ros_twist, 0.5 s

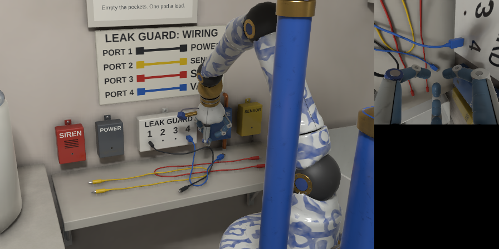R 554 55 89, 33 -16 -93, 77 -52 36, 26, tips 0 -21 132, 18 11 132, -18 10 133. Camera -657 500 613, 90 -27 -35, -29 -96 1

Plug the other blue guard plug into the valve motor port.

twist: {linear: {x: -0.002, y: -0.042, z: -0.039}, angular: {x: -0.08, y: 0.03, z: -0.49}}
gripper: {position: 0.026}
thumb: {thumb_x: 0.000, thumb_y: 0.000, thumb_z: 0.000}
index: {index_x: 0.000, index_y: 0.000, index_z: 0.000}
middle: {middle_x: 0.000, middle_y: 0.000, middle_z: 0.000}
